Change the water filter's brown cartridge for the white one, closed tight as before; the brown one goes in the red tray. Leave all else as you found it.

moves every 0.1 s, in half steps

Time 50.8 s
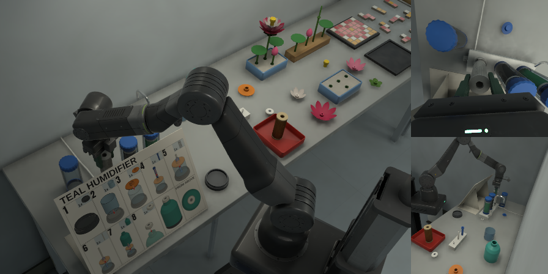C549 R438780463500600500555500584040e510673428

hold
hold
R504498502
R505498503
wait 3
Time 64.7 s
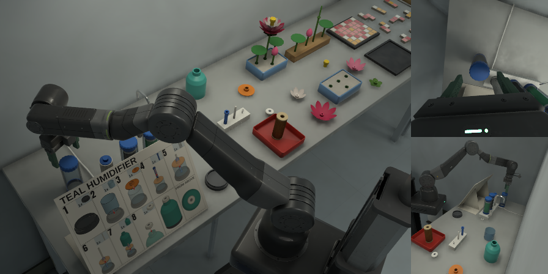C549 R409774461500600500551500586080e493690429

R503522499
R502542501
R502554501
R502550501
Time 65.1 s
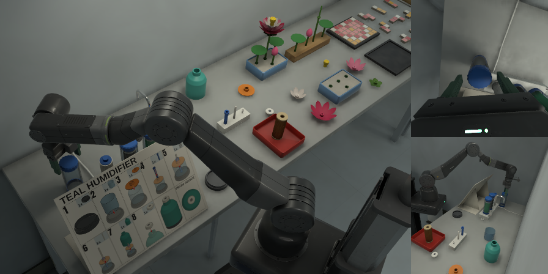C549 R409784461500600500551500586080e491693429

R503538499502500501460
R504526500502500501460
R503514499500498500460
R504506502
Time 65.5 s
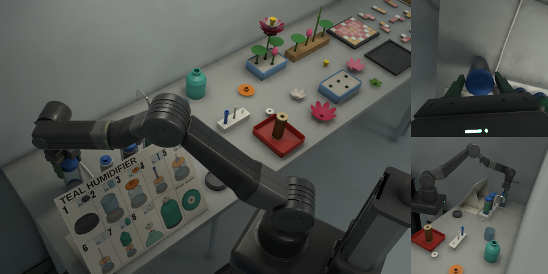C549 R409789461500600500550500586059e489695429

R502500501500500500460
R502498501500502500490
R502498501500500500490
R502498501500500500490
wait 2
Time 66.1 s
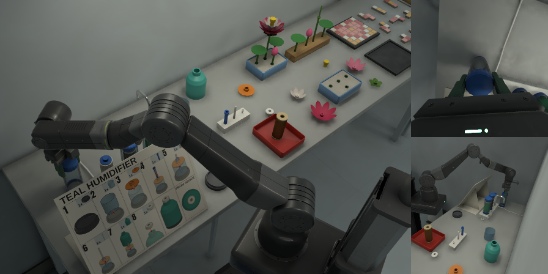C549 R409789461500600500551500586058e489695429

hold
R504486500
R504470500
R503442499
R503418499
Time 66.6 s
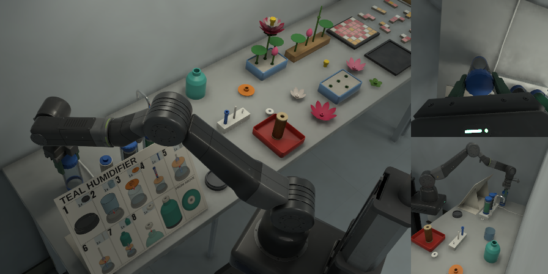C549 R409785461500600500551500586058e491693429

R508400502
R514394503500498500500
R524392501
R533396501500498500500
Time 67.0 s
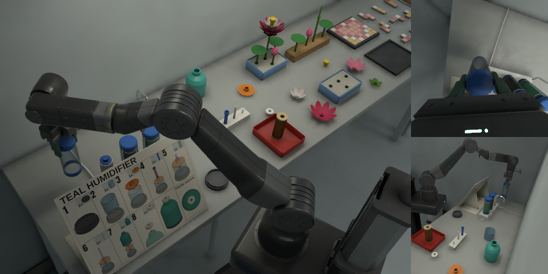C549 R412761461500600500550500587058e497685428

R551406502
R568418504500498500500
R585440506500496500500
R593466508
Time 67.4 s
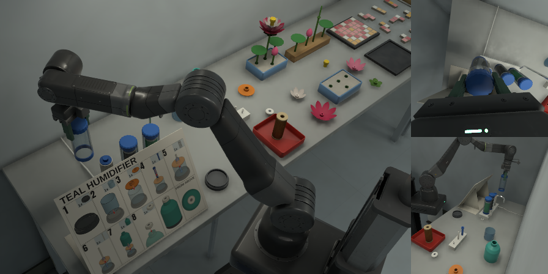C549 R423744462500600500549500587058e511672427

R580498506
R559526504
R531548500
R511558501
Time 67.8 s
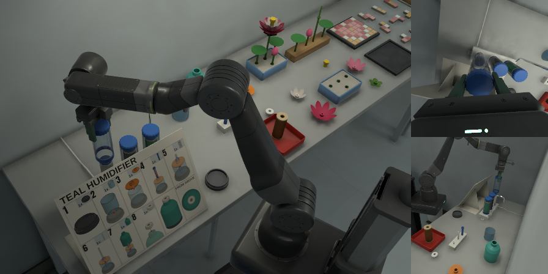C549 R438748463500600500548500588058e520665426

R503562499
R503560499
R503558499
R502560501
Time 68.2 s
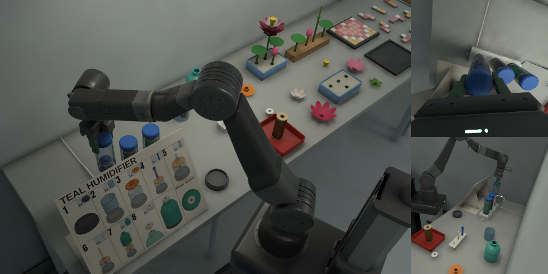C549 R438762463500600500548500588058e516668427

R502558501
R503554499
R503540499
R502524501
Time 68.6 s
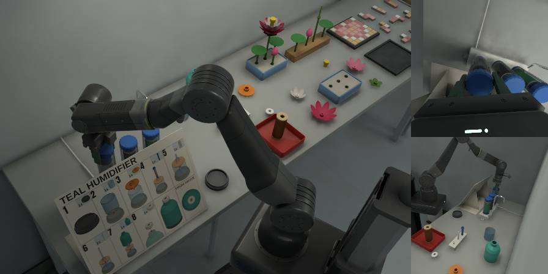C549 R438774463500600500548500588058e512671428

R503510499
R503502499
hold
hold
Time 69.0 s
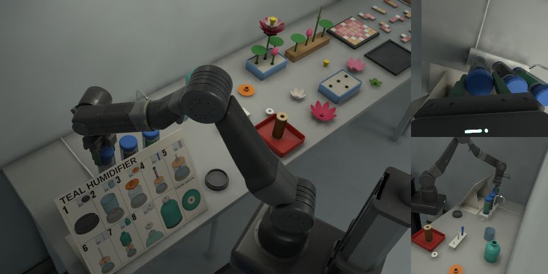C549 R438775463500600500548500588058e512671428

R502504501500516500500
R502508501500532500500
R503508499500538500500
R503504499499538502500
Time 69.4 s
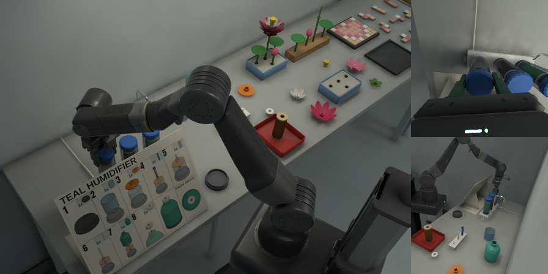C549 R438777463500600500567500575058e511672428

R503502499500538500500
R502504501500538500500
R500502500500536500500
R503498499500536500500
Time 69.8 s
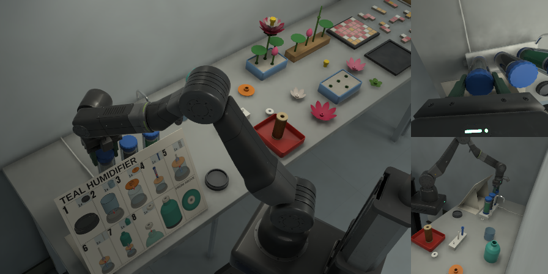C549 R438778463500600500585500553058e511672428

R503500499500538500500
R503500499500536500500
R503500499500522500500
hold
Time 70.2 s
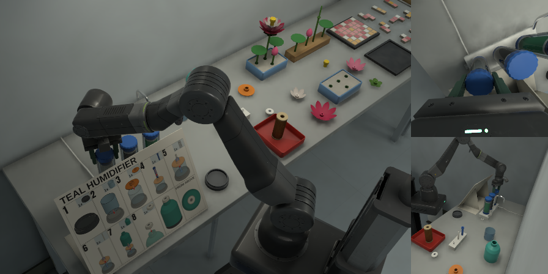C549 R438778463500600500594500534058e511672428

hold
R503500499500526500500
R503500499500556500500
R503500499500582500500
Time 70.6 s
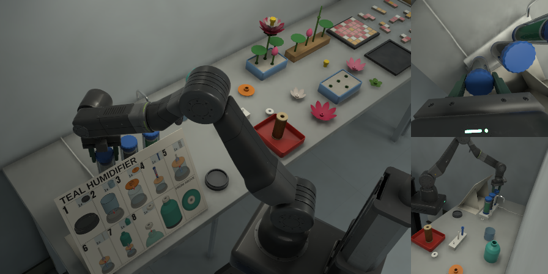C549 R438778463500600500600500507058e511672428

R503500499500600500500
R503500499500610500500
R503500499500612500500
R503500499500610500500
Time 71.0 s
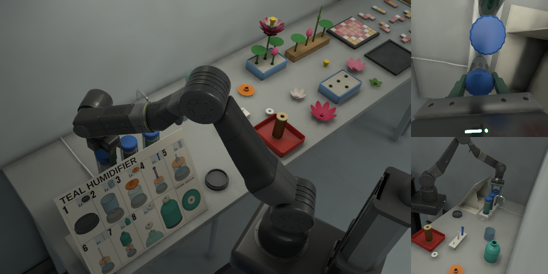C549 R438778463500600500573500432058e511672428

R502500501500610500500
R502500501500610500500
R502500501500610500500
R502500501500610500500
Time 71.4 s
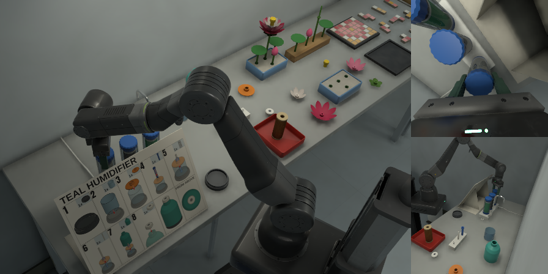C549 R438778463500600500500500400058e511672428

R502500501500610500500
R502500501500612500500
R502500501500612500500
R502500501500610500500
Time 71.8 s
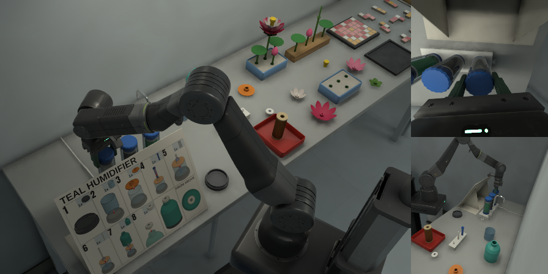C549 R438778463500600500425500433058e511672428

R502500501500610500500
R502500501500610500500
R502500501500610500500
R502500501500610500500
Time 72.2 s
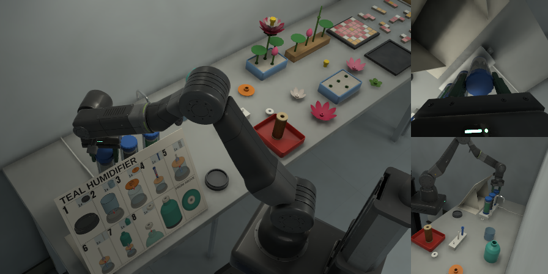C549 R438778463500600500400500510058e510672428

R502500501500612500500
R504500502500612500500
R504500502500610500500
R504500502500610500500
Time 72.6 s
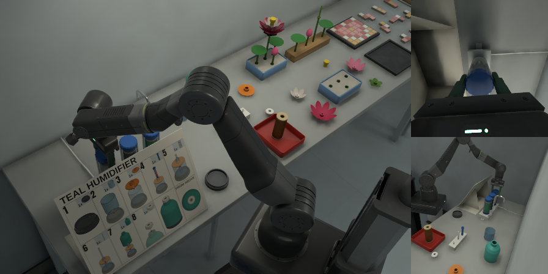C549 R438779463500600500441500580058e510672428

R504500502500606500500
R504500502500586500500
R504500502500562500515
R504500502500534500500
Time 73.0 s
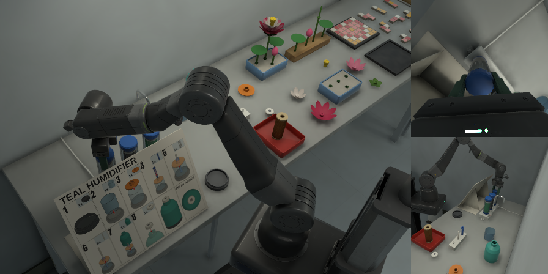C549 R438779463500600500494500600058e510673429

hold
hold
R503498499
hold
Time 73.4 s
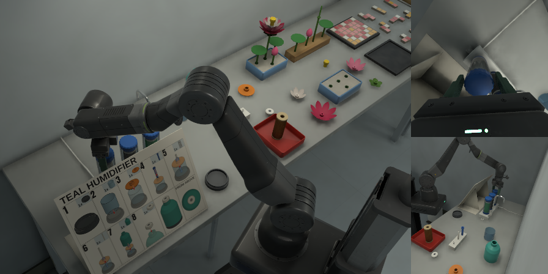C549 R438779463500600500496500600073e510673429

R503498499500496500500
R502498501500474500500
R502498501500446500500
R503498499500418500500
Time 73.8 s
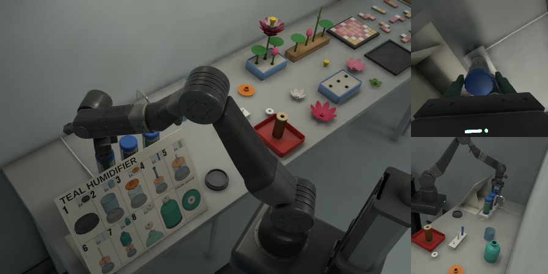C549 R438779463500600500468500595073e510673429

R503500499499400502500
R501498498499392502500
R502498501500390500500
R502498501500390500500
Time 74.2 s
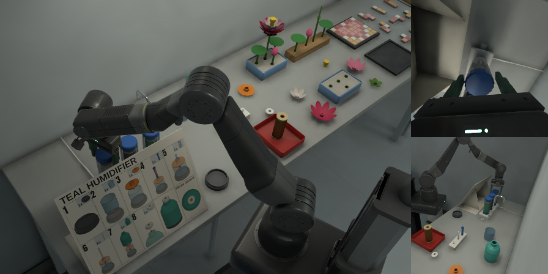C549 R438779463500600500409500542073e510672429

R503500499500390500500
R503498499500390500500
R503498499500390500500
R502498501500390500500
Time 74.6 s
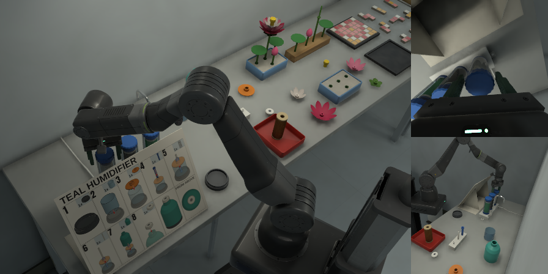C549 R438779463500600500408500461073e510673429

R502498501500390500500
R502498501500390500500
R503498499500390500500
R503500499500390500500
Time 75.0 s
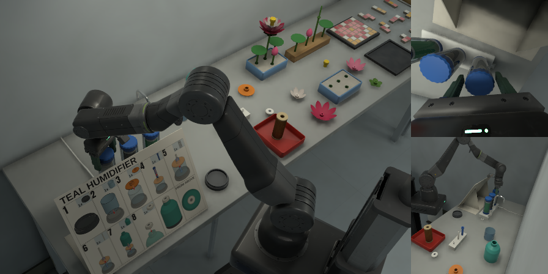C549 R438779463500600500466500406073e510673429

R503498499500390500500
R502498501500390500500
R502498501500396500460
R503500499500426500460
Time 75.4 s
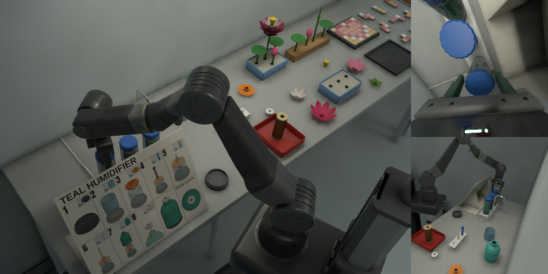C549 R438779463500600500542500409073e510673429

R503498499500458500460
R503498499500482500500
hold
R502498501499500502460
R502498501499500502490
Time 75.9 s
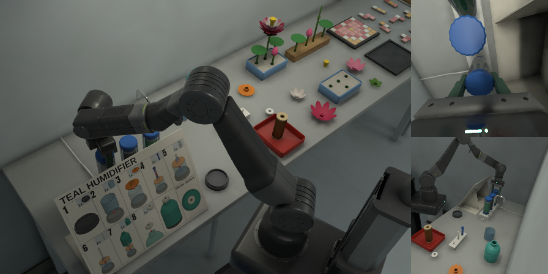C549 R438779463500600500553500415058e510673429

R502498501502500501490
R502498501502500501490
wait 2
R502500501500526500500
R502500501500556500500
R502500501502582501500
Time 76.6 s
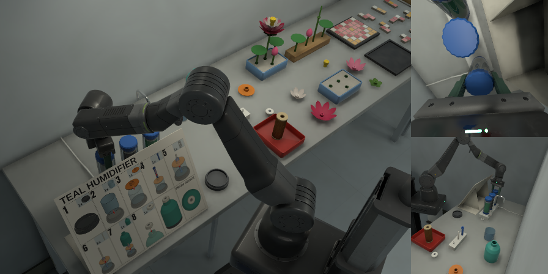C549 R438779463500600500535500406058e510673429

R502500501502600501500
R502500501502608501500
R502500501502608501500
R502500501502608501500
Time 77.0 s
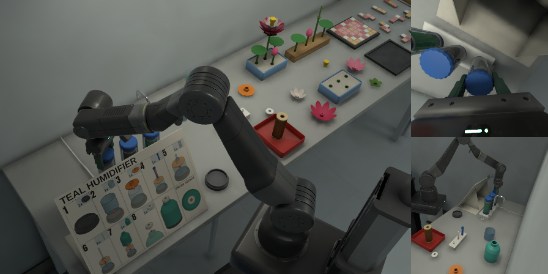C549 R438779463500600500459500409058e510673429

R502500501502608501500
R502500501502608501500
R502500501502608501500
R502500501500608500500
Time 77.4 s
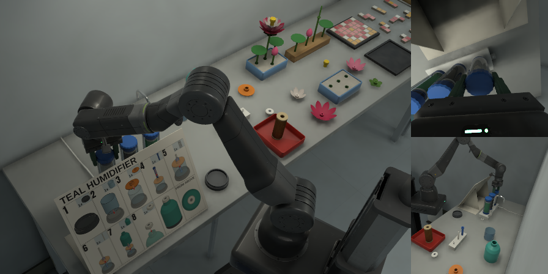C549 R438779463500600500406500467058e510673429

R502500501500608500500
R502500501500608500500
R504500502500608500500
R504500502500608500500
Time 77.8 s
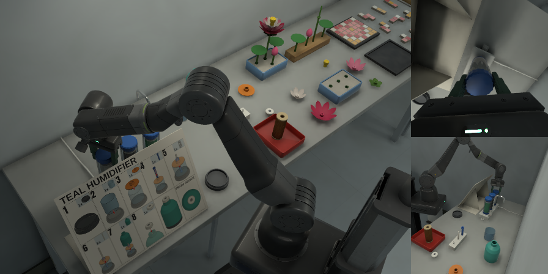C549 R438779463500600500411500546058e510673429

R504500502500608500500
R504500502500608500500
R504500502500604500500
R504500502500586500500
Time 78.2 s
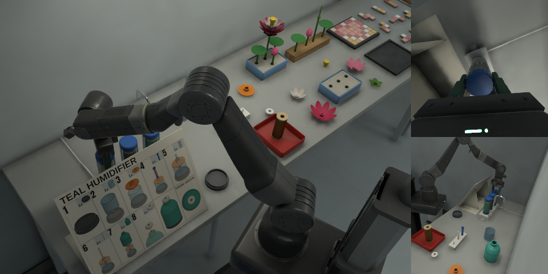C549 R438779463500600500471500596058e510673429

R504500502500562500515
R504500500500532500500
R504500500500510500500
hold
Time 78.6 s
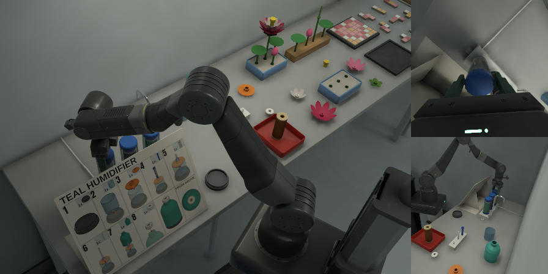C549 R438780463500600500500500600073e510673429

R502498501500496500500
R500498500500474500500
R501498498500446500500
R503498499500418500500
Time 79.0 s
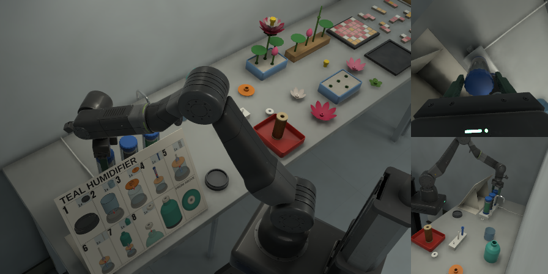C549 R438779463500600500480500598073e510673429

R503498499500400500500
R502498501500394500500
R502498501500392500500
R503498499500390500500
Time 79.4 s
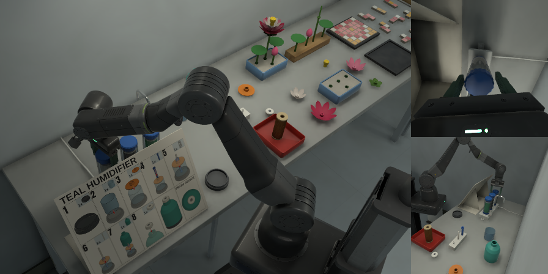C549 R438779463500600500417500556073e510673429

R503498499500390500500
R503498499500392500500
R502500501500392500500
R502500501500390500500
